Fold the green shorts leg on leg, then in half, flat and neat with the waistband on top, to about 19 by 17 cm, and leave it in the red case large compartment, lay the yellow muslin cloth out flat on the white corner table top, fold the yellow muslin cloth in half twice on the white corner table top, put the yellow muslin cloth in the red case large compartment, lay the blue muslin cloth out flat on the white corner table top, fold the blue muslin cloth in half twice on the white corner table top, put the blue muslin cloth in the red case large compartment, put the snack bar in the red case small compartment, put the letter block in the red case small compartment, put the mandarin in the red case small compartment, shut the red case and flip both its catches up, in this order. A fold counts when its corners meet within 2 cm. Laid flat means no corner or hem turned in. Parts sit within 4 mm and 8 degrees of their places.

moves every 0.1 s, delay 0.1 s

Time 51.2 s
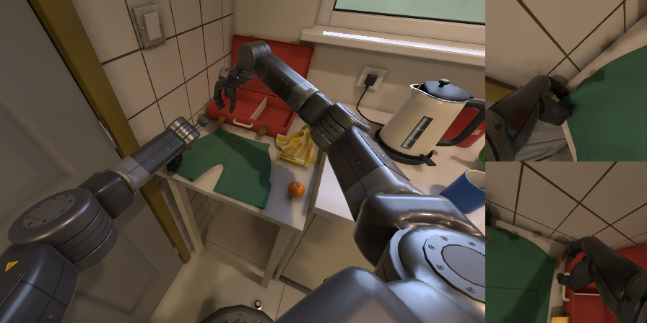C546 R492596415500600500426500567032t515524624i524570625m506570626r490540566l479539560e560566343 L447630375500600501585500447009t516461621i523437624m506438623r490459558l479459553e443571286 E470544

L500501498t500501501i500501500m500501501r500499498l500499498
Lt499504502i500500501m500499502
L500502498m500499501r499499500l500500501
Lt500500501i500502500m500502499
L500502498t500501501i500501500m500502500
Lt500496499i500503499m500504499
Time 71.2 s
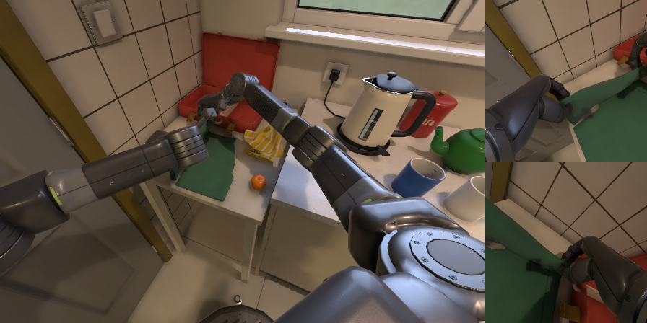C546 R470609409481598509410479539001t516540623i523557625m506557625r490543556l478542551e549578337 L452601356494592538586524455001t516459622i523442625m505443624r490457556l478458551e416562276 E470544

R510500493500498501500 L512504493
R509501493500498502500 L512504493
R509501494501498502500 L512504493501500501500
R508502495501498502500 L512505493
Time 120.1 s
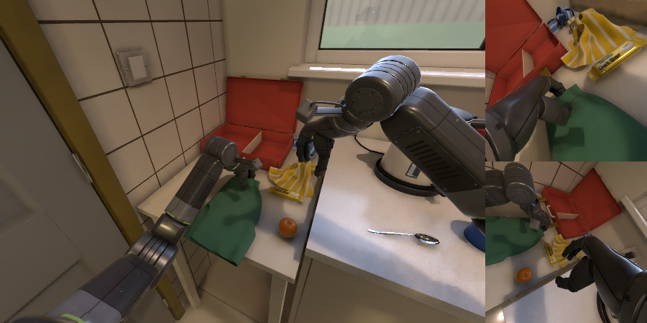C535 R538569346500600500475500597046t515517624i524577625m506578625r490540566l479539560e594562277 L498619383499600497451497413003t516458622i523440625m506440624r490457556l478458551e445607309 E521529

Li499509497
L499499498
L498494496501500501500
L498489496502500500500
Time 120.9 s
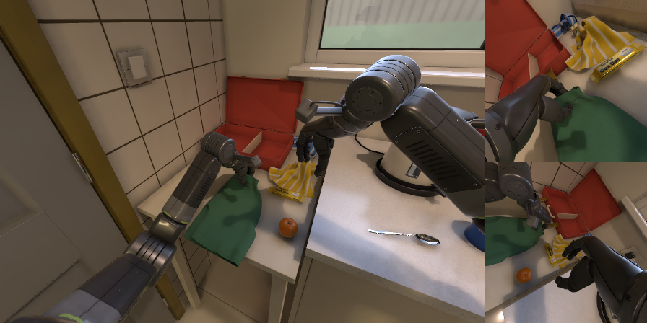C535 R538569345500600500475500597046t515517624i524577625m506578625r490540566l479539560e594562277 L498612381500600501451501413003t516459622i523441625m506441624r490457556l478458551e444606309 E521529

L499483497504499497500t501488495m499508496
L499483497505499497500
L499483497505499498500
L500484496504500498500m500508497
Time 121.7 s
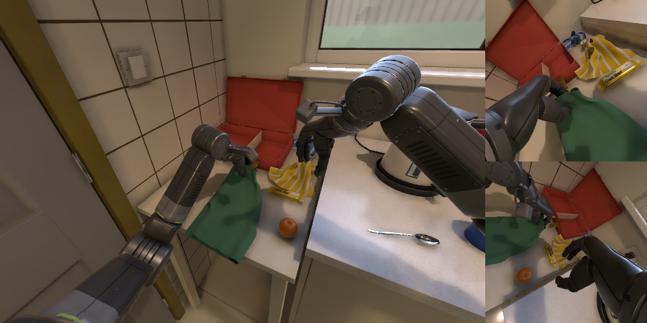C535 R538569346500600500475500597046t515517624i524577625m506578625r490540566l479539560e594562277 L498602380506599511452513413002t516459622i523441625m506442625r490457556l478458551e442606309 E521529

hold
Lt501487495
hold
L501497499
L500492499501499499500m499508496
L500485499502499499500
L500477499504499498500
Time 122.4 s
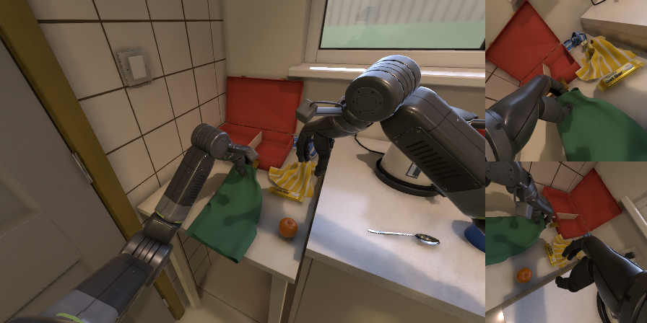C535 R538569346500600500475500597046t515517624i524577625m506578625r490540566l479539560e594562277 L498600380507599512453514413002t516459622i524441625m506442625r490457556l478458551e442605310 E521529

L500471500505499498500
L499468500505499497500
L499466501505499497500
L499466502506499497500
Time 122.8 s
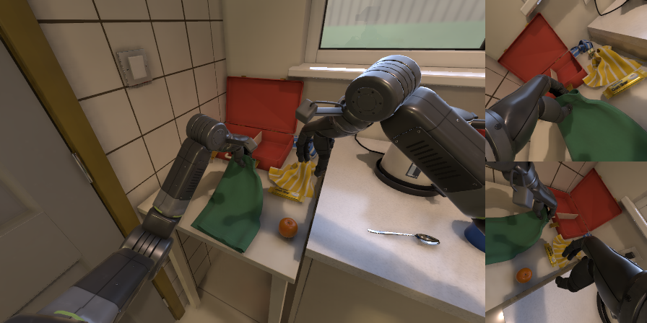C535 R538569345500600500475500597046t515517624i524577625m506578625r490540566l479539560e594562277 L497589381510598519455521413002t516459622i524441625m506442625r490457556l478458551e443601312 E521529

L499466503506499497500
L500467504506499497500
L500467506506499497500
L500468509506499496500
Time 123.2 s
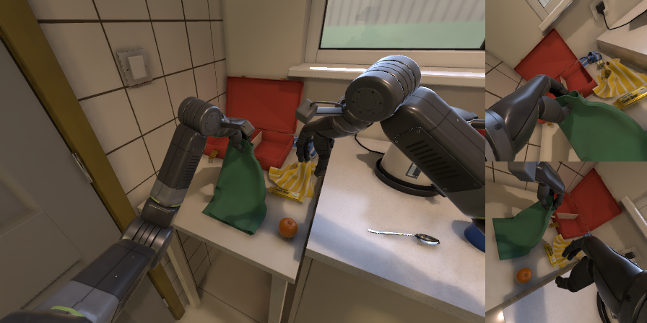C535 R538569345500600500475500597046t515517624i524577625m506578625r490540566l479539560e594562277 L497576383513595527457530415002t516459622i524441625m506442625r490457556l478458551e444596316 E521529

L500468510507498496500
L500468511507498497500
L500468511507499497500
L500469512506499497500
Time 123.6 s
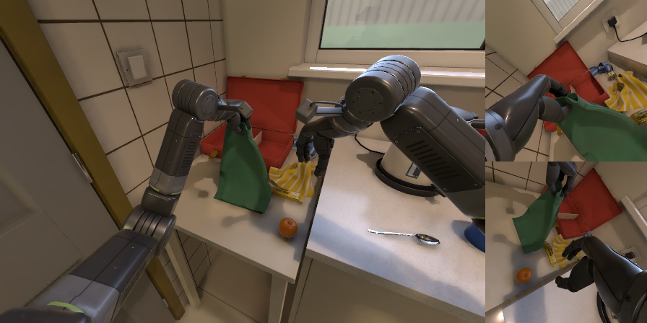C535 R538569345500600500475500597046t515517624i524577625m506578625r490540566l479539560e594562277 L497562389517591537461540417002t516459622i524441625m506442625r490457556l478458551e446590319 E521529

L500470513506499497500
L501470514506500497500
L501471514506500497500
L500473514506500497500
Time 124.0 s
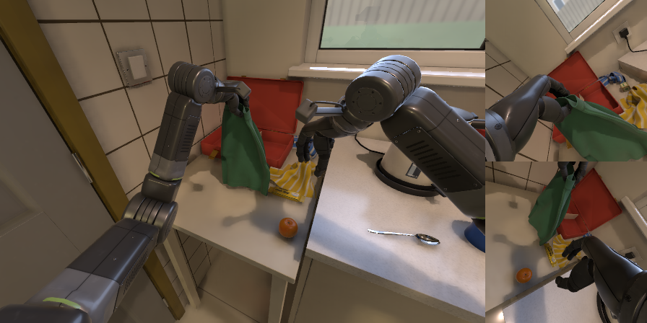C535 R538569345500600500475500597046t515517624i524577625m506578625r490540566l479539560e594562277 L497552395520588543463547420002t516459622i524441625m506442625r490457556l478458551e448583321 E521529

L500476513506500498500
L500481511505500498500
L500486507
L500492503
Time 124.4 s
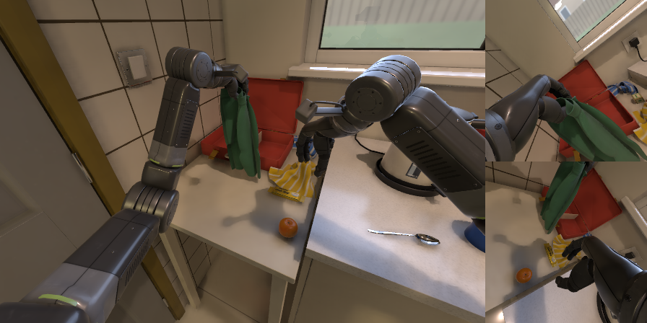C535 R538569345500600500475500597046t515517624i524577625m506578625r490540566l479539560e594562277 L497543401523584549464554424002t516458622i524441625m506442625r490457556l478458551e449578323 E521529

hold
L500498498501500500500
L500499498
hold
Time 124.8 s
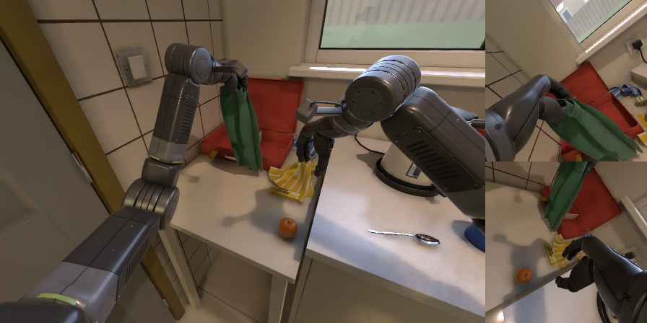C535 R538569345500600500475500597046t515517624i524577625m506578625r490540566l479539560e594562277 L496542401523584549464554424002t516458622i524441625m506442624r490457556l478458551e449578323 E521529

hold
hold
hold
hold
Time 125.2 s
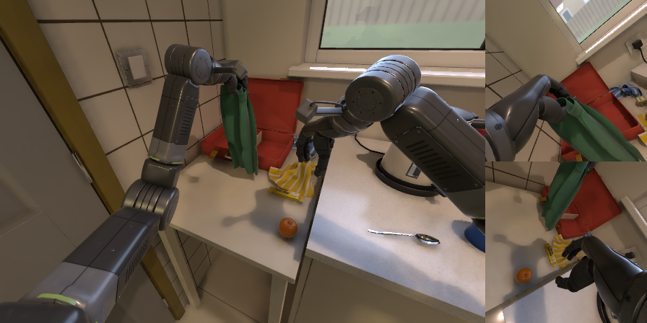C535 R538569345500600500475500597046t515517624i524577625m506578625r490540566l479539560e594562277 L496542401523584549464554424002t516458622i524441625m506442625r490457556l478458551e449578323 E521529

hold
hold
hold
hold
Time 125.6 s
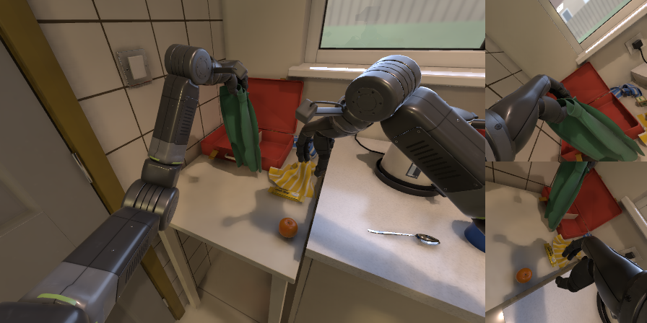C535 R538569345500600500475500597046t515517624i524577625m506578625r490540566l479539560e594562277 L496542401523584549464554424002t516458622i524441625m506442624r490457556l478458551e449578323 E521529

hold
hold
hold
hold
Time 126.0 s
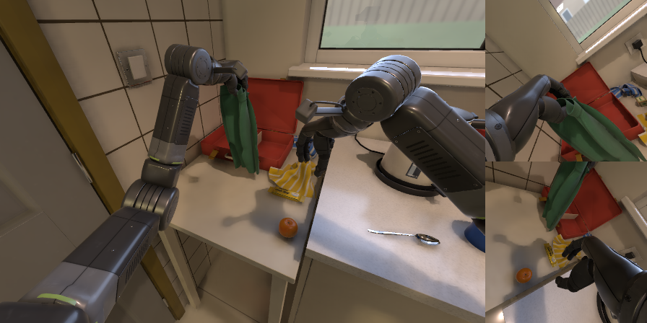C535 R538569345500600500475500597046t515517624i524577625m506578625r490540566l479539560e594562277 L496542401523584549464554424002t516458622i524441625m506442625r490457556l478458551e449578323 E521529

hold
hold
hold
hold
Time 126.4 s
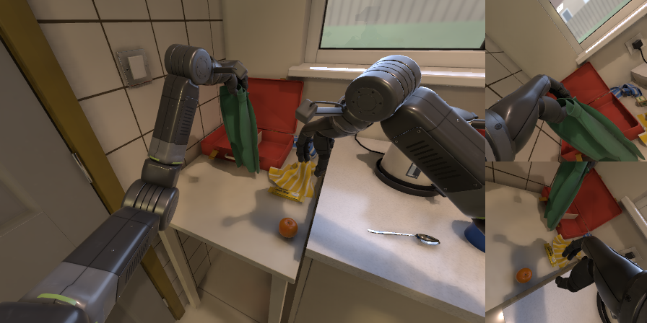C535 R538569345500600500475500597046t515517624i524577625m506578625r490540566l479539560e594562277 L496542401523584549464554424002t516458622i524441625m506442624r490457556l478458551e449578323 E521529

hold
hold
hold
hold
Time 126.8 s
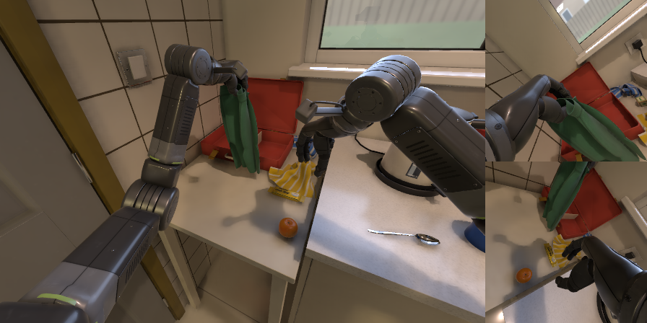C535 R538569345500600500475500597046t515517624i524577625m506578625r490540566l479539560e594562277 L496542401523584549464554424002t516458622i524441625m506442624r490457556l478458551e449578323 E521529

hold
hold
hold
hold
